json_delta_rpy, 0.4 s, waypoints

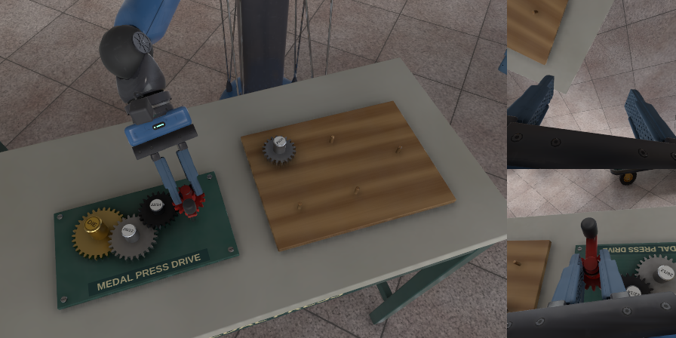R 600 -393 112, 77 10 -63, 13 -99 0, 23. L 606 179 216, 14 -1 -99, -25 97 -5, 94. Camera 908 -384 637, -50 17 -85, 33 94 -1

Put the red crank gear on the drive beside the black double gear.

{"right": {"position": {"x": -0.9, "y": -4.0, "z": -1.8}, "rotation": {"roll": 0.0, "pitch": 0.1, "yaw": -0.7}, "grip": 0.00}, "left": {"position": {"x": -0.2, "y": 0.7, "z": 0.0}}}
